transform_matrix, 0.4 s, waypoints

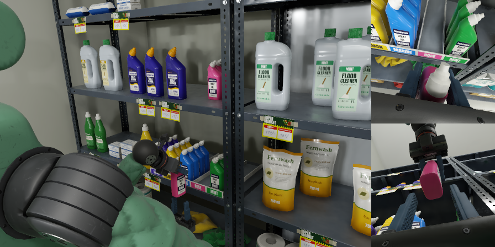R 703 -93 -1, 0 0 100, -31 -95 0, 55. L 718 -97 129, 74 -24 -63, -31 -95 0, 36. Base. Camera -236 -583 642, 86 41 -29, 41 -91 -6
right matrix: -0.950 -0.311 0.001 0.703 0.311 -0.950 -0.001 -0.093 0.001 -0.001 1.000 -0.001; gripper: 0.055
left matrix: 0.598 -0.309 0.739 0.718 -0.197 -0.951 -0.238 -0.097 0.777 -0.003 -0.630 0.129; gripper: 0.036
base: 0.000 0.000 0.000

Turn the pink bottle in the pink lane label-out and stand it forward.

right matrix: -0.939 -0.344 0.002 0.704 0.344 -0.939 0.003 -0.091 0.001 0.004 1.000 0.067
left matrix: 0.598 -0.309 0.740 0.717 -0.197 -0.951 -0.239 -0.097 0.777 -0.003 -0.629 0.130; gripper: 0.026
